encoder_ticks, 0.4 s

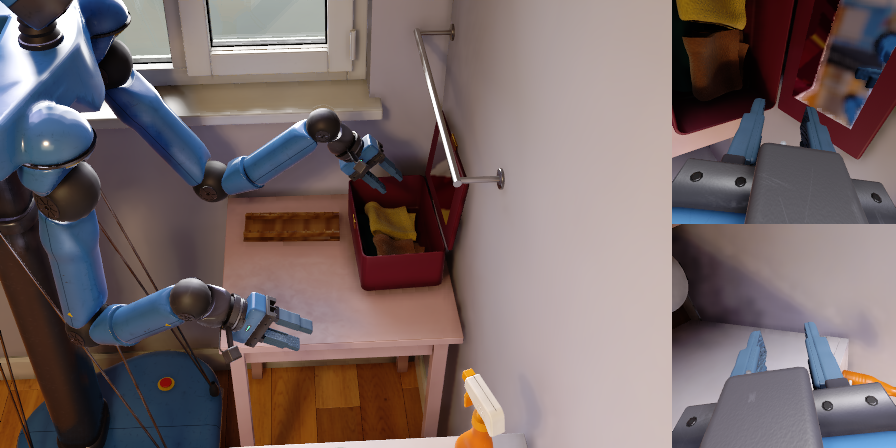R joints 27 -11 143 24 -75 -111, 477 -315 251, 87 1 -49, 49 0 87, 42. L joints -10 28 103 -9 -89 100, 692 141 256, 68 3 -73, 73 4 68, 40. Torso joints 607. Base. Camera 495 -1392 1468, 4 75 -66, 100 -5 0
2352,1918,3674,2326,1193,787,42,1934,2370,3218,1951,1034,3184,40,607,0,0,2048

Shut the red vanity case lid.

2351,1918,3674,2326,1193,788,42,1969,2419,3172,1962,1115,3156,37,607,0,0,2048
